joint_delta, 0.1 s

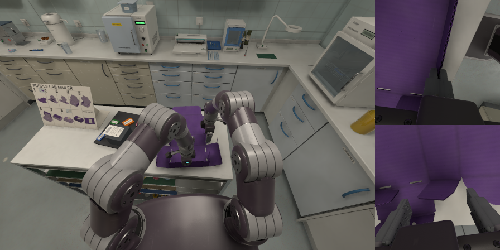R joints -3 39 28 74 0 38 -86, 519 -162 105, 1 0 -100, 100 -2 1, 90. L joints -36 31 36 94 1 19 -57, 357 -25 67, 0 -1 -100, -100 2 0, 3. Torso joints 845. Base. Camera 17 -7 816, 63 -4 -77, -7 -100 0

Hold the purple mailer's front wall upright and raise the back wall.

R500534512485500465501500 L502515504491500492502497 B500500500
